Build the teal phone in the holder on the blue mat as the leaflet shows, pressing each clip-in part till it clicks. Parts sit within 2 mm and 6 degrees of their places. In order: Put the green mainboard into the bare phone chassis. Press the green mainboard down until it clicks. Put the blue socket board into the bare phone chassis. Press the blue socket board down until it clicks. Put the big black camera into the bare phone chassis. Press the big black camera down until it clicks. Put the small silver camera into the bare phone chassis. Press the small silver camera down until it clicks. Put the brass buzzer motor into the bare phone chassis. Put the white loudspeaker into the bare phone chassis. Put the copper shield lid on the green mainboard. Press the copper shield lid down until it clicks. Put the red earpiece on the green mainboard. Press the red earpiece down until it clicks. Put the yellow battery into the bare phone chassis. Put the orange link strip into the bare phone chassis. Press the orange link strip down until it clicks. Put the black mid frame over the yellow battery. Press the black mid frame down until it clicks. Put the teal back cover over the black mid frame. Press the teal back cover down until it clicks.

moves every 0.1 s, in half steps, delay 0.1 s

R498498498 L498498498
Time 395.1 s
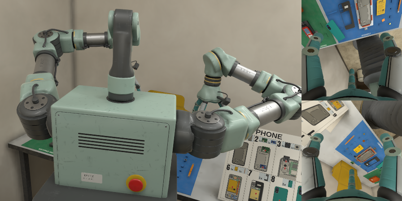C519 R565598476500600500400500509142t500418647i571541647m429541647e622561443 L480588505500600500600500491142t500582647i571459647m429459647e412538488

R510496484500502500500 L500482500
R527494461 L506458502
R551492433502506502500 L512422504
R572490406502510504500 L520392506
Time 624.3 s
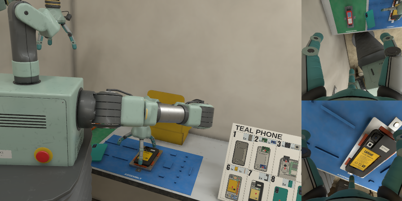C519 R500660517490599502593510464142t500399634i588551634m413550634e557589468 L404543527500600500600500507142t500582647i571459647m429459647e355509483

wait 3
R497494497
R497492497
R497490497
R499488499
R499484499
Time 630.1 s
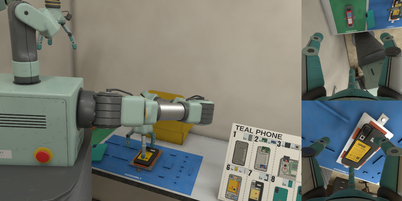C519 R504655516500600500594500466116t500434647i557533647m443533647e556586470 L405543527500600500600500507142t500582647i571459647m429459647e355509483

R483490497500498500500t500496500i504502500m496503500
R465486498t500487500i511506500m488507500
R436486501500494500500t500481497i518510497m482510497
R411490504500490500500t500477492i521512491m479512491
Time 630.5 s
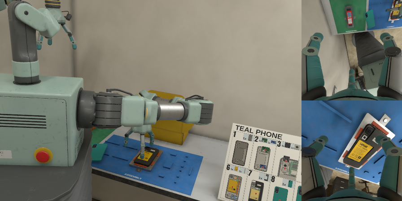C519 R500653516500600500594500467141t500422647i568539646m432540646e555586472 L404543527500600500600500507142t500582647i571459647m429459647e355509483

R384494505500486500500t500475485i521513486m479512486e436516586
R363496506501482499500t500481488e417516601
R347496505501478499500
R339496505501476499500t500498497i504502497m496502497
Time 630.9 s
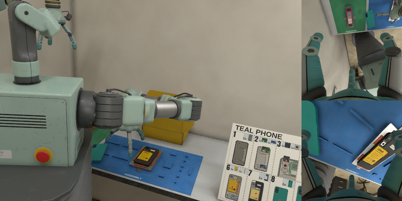C519 R481653517500600500597500475142t500396633i588551634m412551634e544588486 L404543527500600500600500507142t500582647i571459647m429459647e355509483

R335496503499474499500
R336498505499476499500t500501500
R344498505500478500500
R359504505501482499500
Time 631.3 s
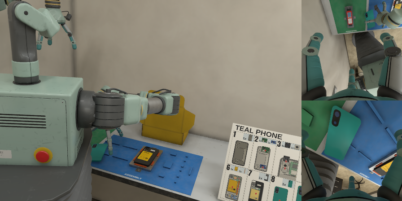C519 R456653518501600499599499488142t500397632i589552633m411551633e523591503 L404543527500600500600500507142t500582647i571459647m429459647e355509483

R384516502501486499500
R411530501500490500500
R446540500
R473542498
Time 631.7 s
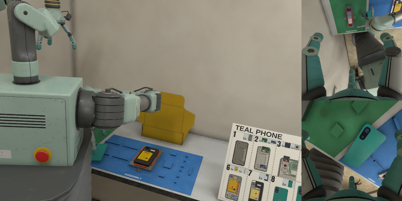C519 R440657519502600500600498495142t500397632i589552633m411551633e508594509 L404543527500600500600500507142t500582647i571459647m429459647e355509483

R492532497501498501500
R499518499
hold
R499502499
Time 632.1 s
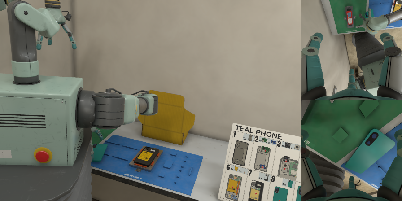C519 R439661519501600500600499495142t500397632i589552633m411551633e507596509 L404543527500600500600500507142t500582647i571459647m429459647e355509483

hold
hold
hold
R500502497
R500508497
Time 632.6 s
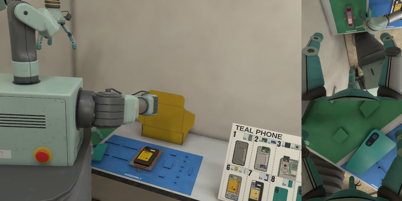C519 R439662519501600500600499495142t500397632i589552633m411551633e507597509 L404543527500600500600500507142t500582647i571459647m429459647e355509483

R500514497
R500516500
R500518500
R499516499
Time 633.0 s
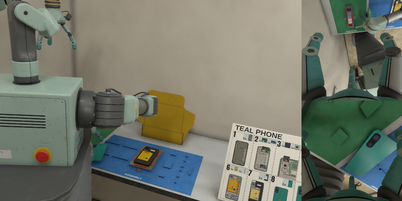C519 R439664519501600500600499495142t500397632i589552633m411551633e507598508 L404543527500600500600500507142t500582647i571459647m429459647e355509483

R500514497
hold
R500504497
hold
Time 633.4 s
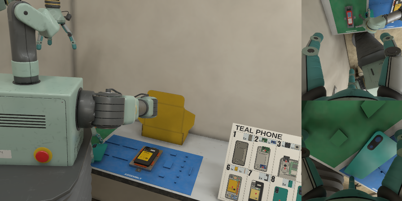C519 R439666519501600500600499495142t500397632i589552633m411551633e507599508 L404543527500600500600500507142t500582647i571459647m429459647e355509483

hold
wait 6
Rt500508507i492496506m508496506
Rt500501501i498499501m502499501
Rt500504502i494497504m506497504
